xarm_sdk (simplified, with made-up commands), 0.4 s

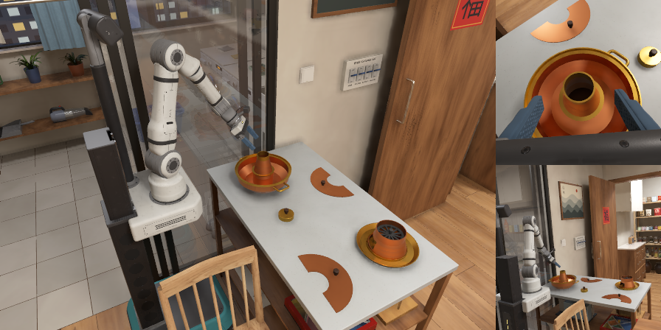R 488 48 234, 52 -38 -76, -60 -80 -1, 88. Base. Camera -158 -1188 1059, 37 74 -56, 89 -46 -2
arm.set_servo_cartesian([488.0, 48.5, 234.5, -179.3, -40.4, -37.2])
arm.set_gripper_position(683)
base.move(0.0, 0.0, 0.0)

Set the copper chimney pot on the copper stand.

arm.set_servo_cartesian([494.9, 43.3, 223.8, -179.2, -40.4, -37.2])
base.move(-0.2, 0.0, 0.0)
